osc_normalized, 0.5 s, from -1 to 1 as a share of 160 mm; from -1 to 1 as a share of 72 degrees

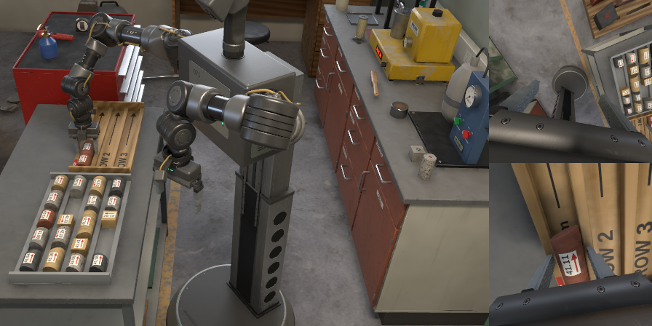R 326 -578 858, 0 0 -100, -83 56 0, 59. L 385 247 1241, 0 0 -100, 34 -94 0, 110. Base. Camera 880 1124 2128, -50 -62 -61, -80 59 5

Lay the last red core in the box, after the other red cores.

[0.088, 0.094, 0.366, 0.000, 0.000, 0.000, -0.08, 0.000, 0.000, 0.000, 0.000, 0.000, 0.000, -1.00, 0.000, 0.000, 0.000]
